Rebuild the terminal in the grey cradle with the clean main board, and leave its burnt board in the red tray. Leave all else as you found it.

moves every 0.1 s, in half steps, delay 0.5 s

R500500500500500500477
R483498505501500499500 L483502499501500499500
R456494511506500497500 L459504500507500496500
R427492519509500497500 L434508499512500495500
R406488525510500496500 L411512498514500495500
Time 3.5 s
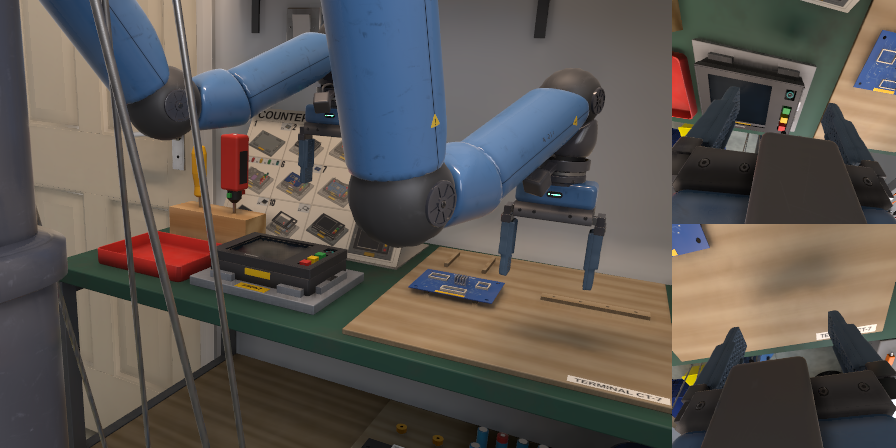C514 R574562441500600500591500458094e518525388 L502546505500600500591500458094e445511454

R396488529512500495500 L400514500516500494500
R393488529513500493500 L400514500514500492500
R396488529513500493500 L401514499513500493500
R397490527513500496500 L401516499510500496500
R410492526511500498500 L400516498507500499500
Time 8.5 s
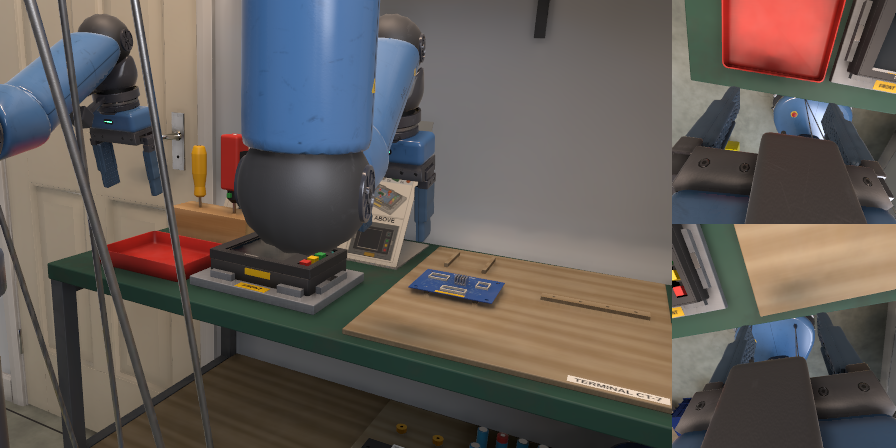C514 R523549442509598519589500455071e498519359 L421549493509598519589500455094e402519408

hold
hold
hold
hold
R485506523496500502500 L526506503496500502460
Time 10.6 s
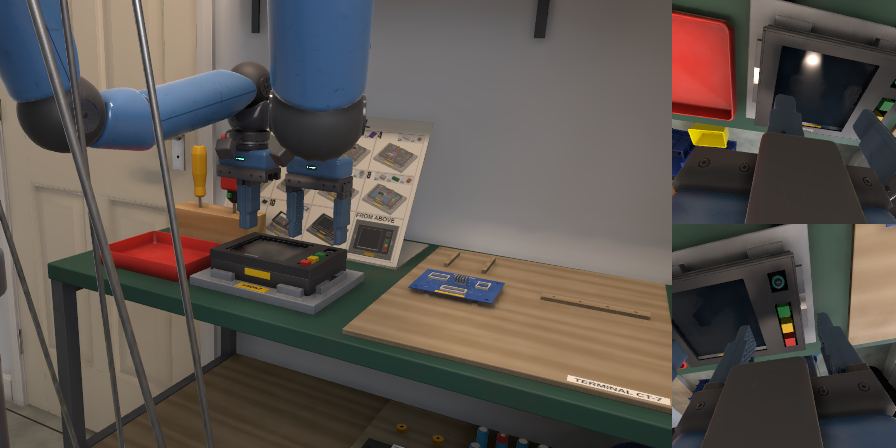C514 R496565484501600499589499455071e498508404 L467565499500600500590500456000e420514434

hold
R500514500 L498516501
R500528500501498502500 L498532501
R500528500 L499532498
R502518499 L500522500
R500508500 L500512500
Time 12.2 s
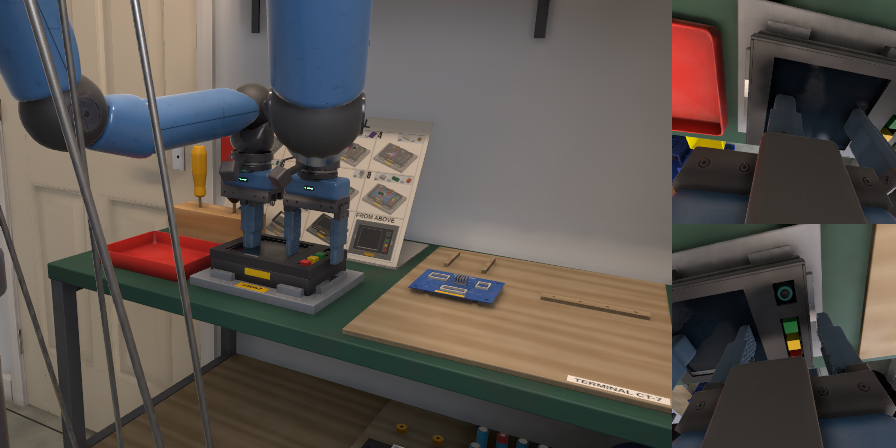C514 R495572485500600500590500456071e498508405 L468573499500600500590500456000e421513435

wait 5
R501496502
R501494502
R501492502
R500492500
R500492500
R500494500
hold
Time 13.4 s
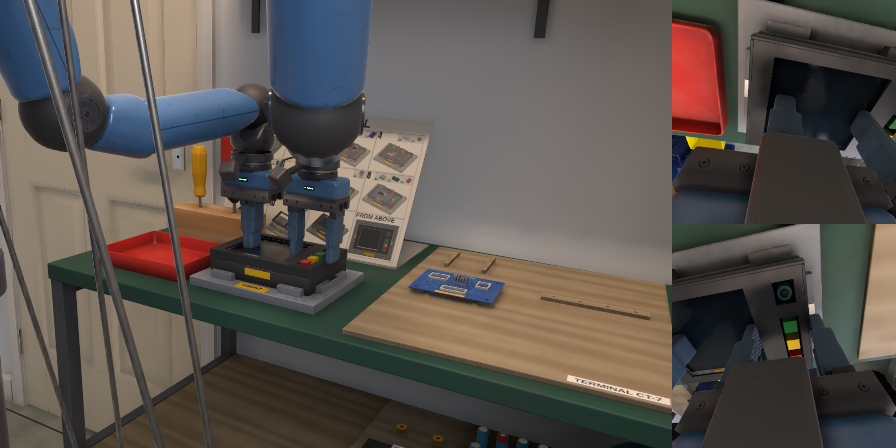C514 R496572485500600500590500456056e498508405 L468573499500600500590500456000e421513435

R499498503
hold
hold
R500488500 L499482498
R502474499 L499458498
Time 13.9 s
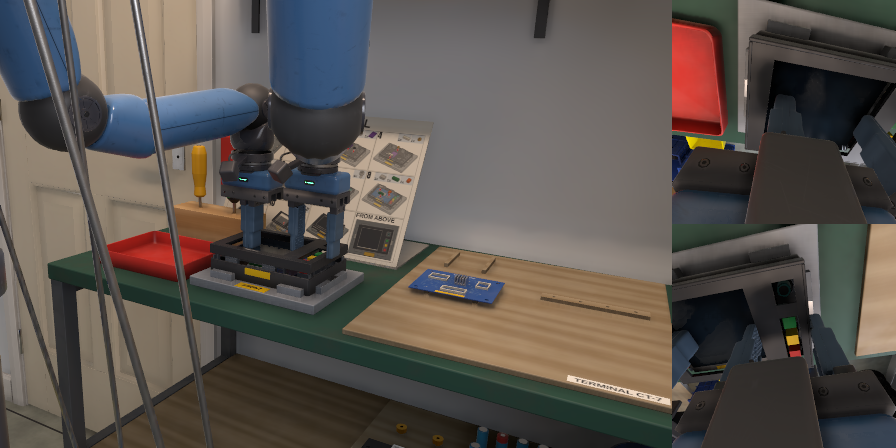C514 R496570485500600500590500456056e498508405 L468573499500600500590500456000e421513435

R505470497 L501438502
R512474492 L498432501
R536480478 L493444504
R564490462 L486466507
R581500451 L475488512
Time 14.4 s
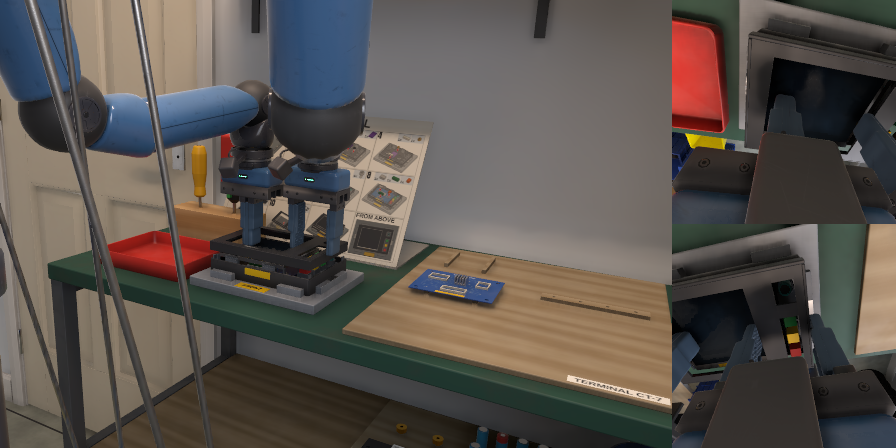C514 R496568485500600500590500456056e498508405 L468570499500600500590500456000e420514435

R588504447500500500500 L467506514
R590506446 L470518512
R590506446 L477526512
R590506446 L486530507
R591508446 L495532503
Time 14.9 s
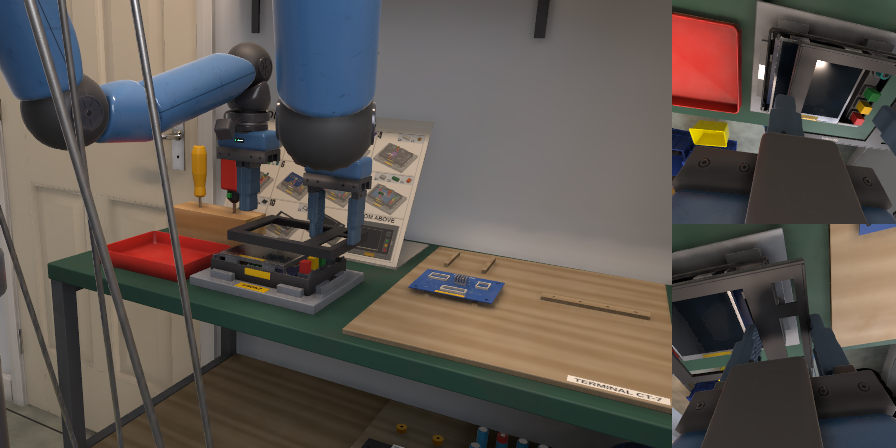C514 R506563479499600500590501456056e500510401 L466557500501600500590500455000e421513436

R591508446 L500530500
R592508447 L499528498
R592508447 L499518498
R590506446
R590506446
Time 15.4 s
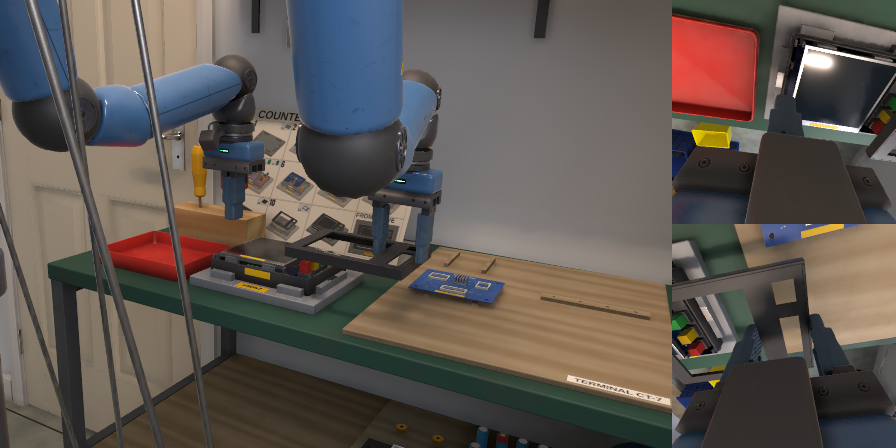C514 R530565464499600501590501456056e507514389 L459563503500600500590500455000e418514436

R590506446 L500498500
R590506448
R590508448
R590510448
R586512448
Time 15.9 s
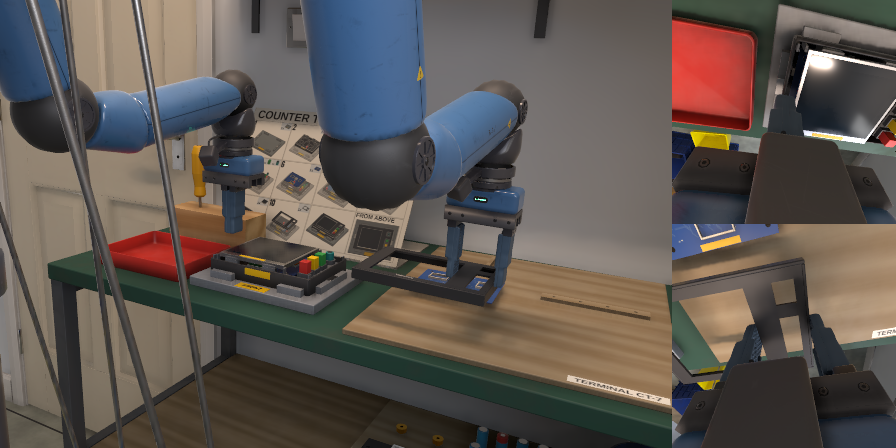C514 R556567450499600501590501456056e512515383 L459568503500600500590500455000e418514435

R574514456
R563516464
R554520469
R548526471
R536534478
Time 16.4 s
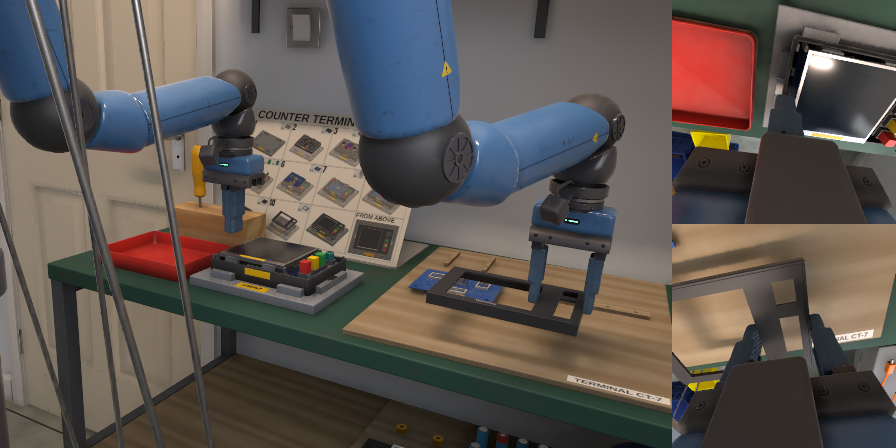C514 R580570435499600501590501456056e520514382 L460568503500600500590500456000e418514435

R524536486
R511530495
R502518499500500500513
R498508501
hold
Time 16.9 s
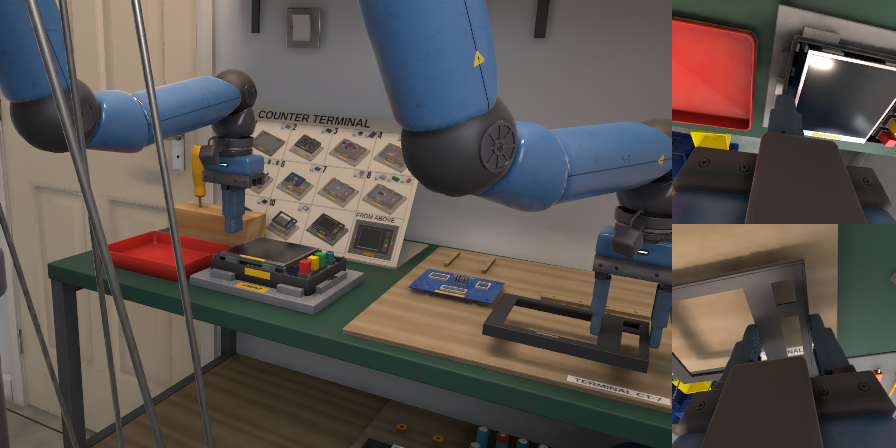C514 R596576426499600500590501456056e529511382 L459568503500600500590500456000e418514435

hold
hold
hold
hold
hold
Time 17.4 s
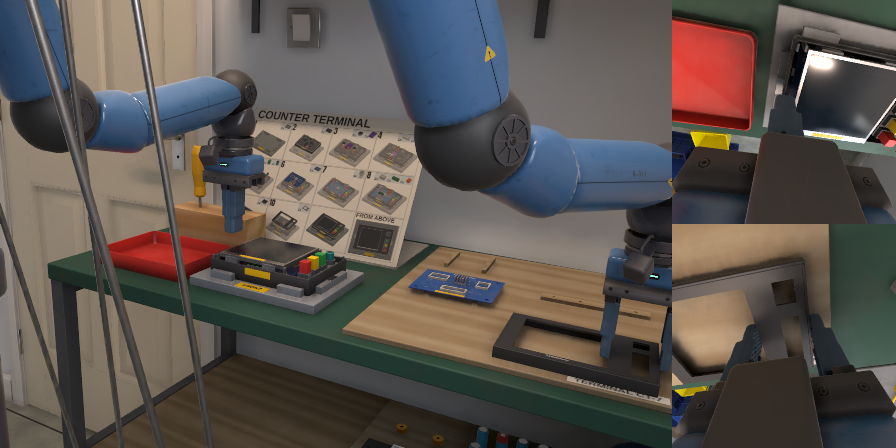C514 R599582425500600500590501456056e532510383 L459568503500600500590500455000e418514435

hold
R499498498
L499500498
hold
R499500498
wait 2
R498476501
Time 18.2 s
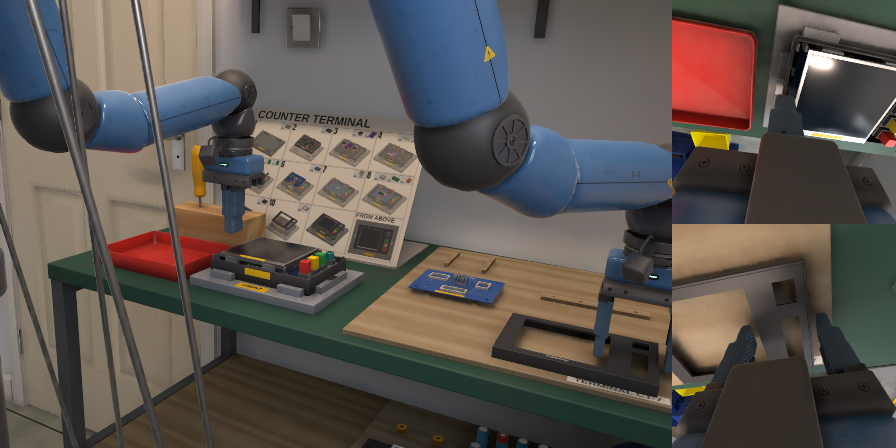C514 R598582425499600500590501456069e532510383 L459568503500600500590500456000e418514435

R490452507
R466444521
R438448537500500500461
R419462549
R409476554
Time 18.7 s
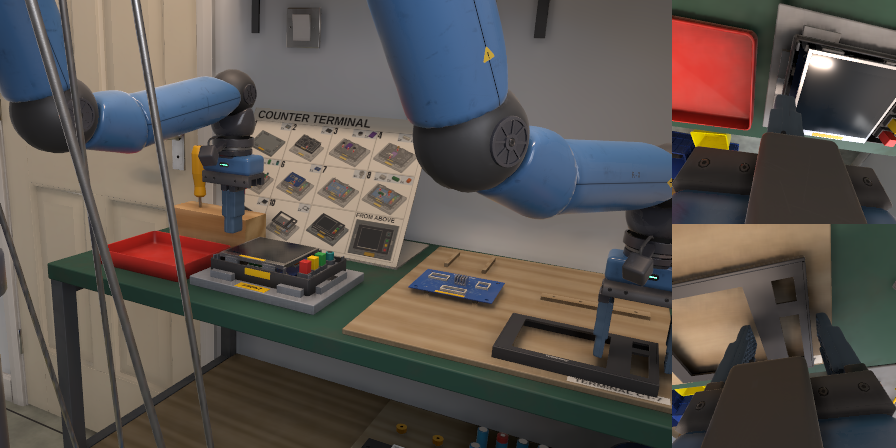C514 R598581424499600500590501456069e532510382 L459568503500600500590500456000e418514435

R406486558
R406490558
R406490558
R406490558
R406490558
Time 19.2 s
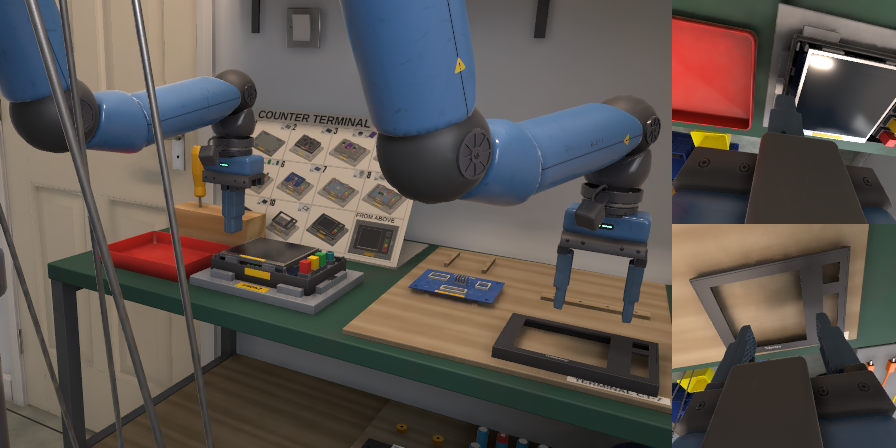C514 R584569433500600500590500456068e524513382 L459568503500600500590500456000e418514435

R403490557
R404490559
R404490559
R405492556
R405492556
